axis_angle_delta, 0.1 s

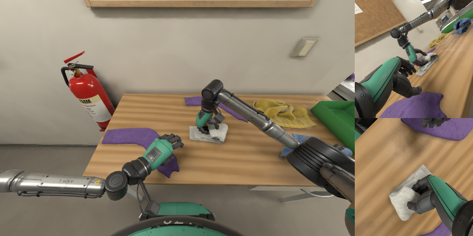R 454 -166 857, 5 -64 -77, -5 77 -64, 27, tips 15 25 125, 21 67 126, 4 67 126, -13 68 122, -28 70 109. L 331 5 885, 44 -41 -80, -59 54 -60, 44, tips 15 -17 125, 21 -76 125, 4 -76 125, -13 -76 121, -28 -79 109. Base. Head 0 43. Camera 127 0 1315, 66 0 -75, 0 -100 0

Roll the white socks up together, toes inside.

right position: 0.0 0.6 0.9; rotation: 0.97 0.00 -0.23 2.6; gripper: 3.3; thumb: 0.0 -0.3 0.0; index: 0.0 0.4 0.0; middle: 0.0 0.5 0.0; ring: 0.0 0.4 0.0; little: 0.0 0.5 0.0
left position: 0.0 0.0 0.0; gripper: 4.4; thumb: 0.0 0.0 0.0; middle: 0.0 0.0 0.1; little: 0.0 0.0 0.0
base: 0.0 0.0 0.0
